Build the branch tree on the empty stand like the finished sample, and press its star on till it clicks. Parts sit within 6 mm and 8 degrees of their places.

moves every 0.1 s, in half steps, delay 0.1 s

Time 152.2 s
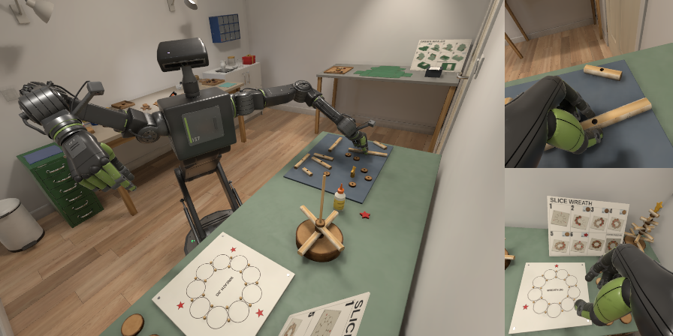C533 R421573357537591520548500412018t515523624i515570625m506543575r490540566l479539560e339539424 L627660518538591482453502412008t516472625i516441626m506457574r490460565l479461559e549589557

Lm500500497r500500497l501499497
Lm500500497r500500497
hold
Lm500500497r500500497l500500498
L499494502
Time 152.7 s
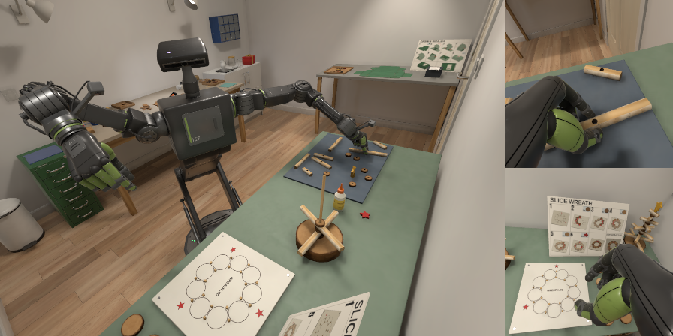C533 R421573357537591520548500412018t515523624i515570625m506543575r490540566l479539560e339539424 L627660519538591482453502412008t517472625i516442626m506456569r490460561l479460555e549589557

L499478502m500500497r500499498l500499498
L496458491500506500500t500492498i501507498l500499499
L485442477500514500500t501494498i501505498r499498500l500499500
L473436460501522498500m500500501l500500501
L462440443501532498500r500500501l500501502
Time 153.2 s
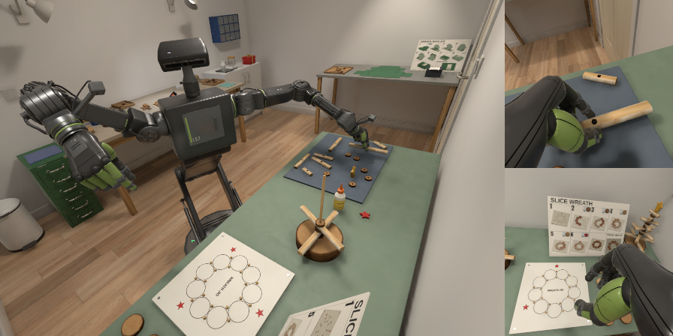C533 R421573357537591520548500412018t515523624i515570625m506543575r490540566l479539560e339539424 L625651515537591480447502415008t515471624i516441626m506456566r490458558l479459553e548588560

L454442427500542500500t501493499m500500502r500500501
L449440418500548500500
L448436413498550499500
L447434410498550499500
L445434409500552500500
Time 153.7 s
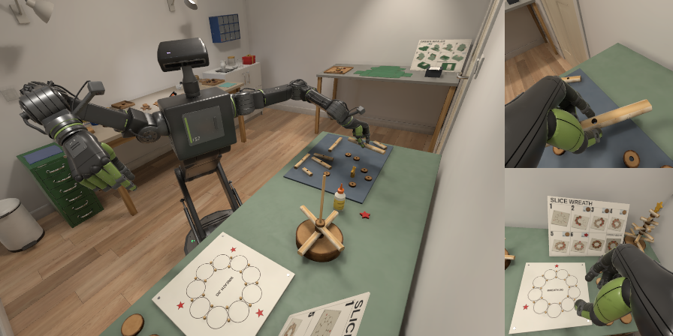C533 R421573357537591520548500412018t515523624i515570625m506543575r490540566l479539560e339539424 L612636494526591467418503443007t516471625i516440626m506456568r490458560l478460554e546588564

L445434409500552500500
L447436410500552500500
L448436409500552500500
L445434409500550500500
L445434409500550500500
